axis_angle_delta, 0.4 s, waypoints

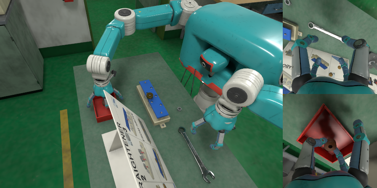R 572 -178 49, 0 -1 -100, 24 97 -1, 26, tips 0 -18 123, 76 0 122, 0 21 123, -76 0 121. L 375 208 168, 0 -1 -100, -82 57 0, 80, tips 0 47 123, 46 0 123, 0 -47 123, -47 0 123. Base. Camera 724 286 640, -40 -53 -75, -83 56 5

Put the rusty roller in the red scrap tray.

right position: 0.0 0.0 -2.7; rotation: 0.56 -0.30 -0.77 0.7; gripper: 1.2; thumb: 0.0 1.3 -0.6; index: 0.1 0.0 0.0; middle: 0.0 -2.1 -1.0; ring: 0.0 0.0 0.0
left position: 0.0 0.0 0.0; rotation: 0.54 0.26 -0.80 0.5; gripper: 8.0; thumb: 0.0 0.0 0.0; index: 0.0 0.0 0.0; middle: 0.0 0.0 0.0; ring: 0.0 0.0 0.0
base: 0.0 0.0 0.1
